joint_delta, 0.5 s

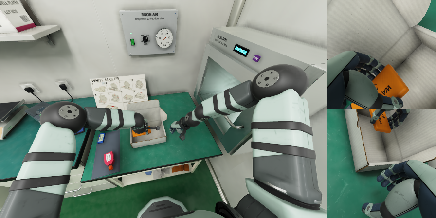R joints 131 21 18 116 8 3 -47, 469 -151 913, -13 -11 -99, 78 60 -17, 44, tips 13 11 104, 17 68 105, 3 68 105, -11 69 102. L joints 109 4 46 94 44 20 3, 553 24 886, 0 -9 -100, -100 -5 0, 53, tips 12 -6 104, 18 -71 105, 3 -72 105, -11 -71 102. Torso joints 757. Base. Camera 136 -15 1492, 69 -12 -72, -17 -99 0

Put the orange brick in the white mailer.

R500500500501500500500501t500499500i500500500m500500500r500500500 L394419469358462505481486t500478497i500512499m500506499r500503500 B500500500
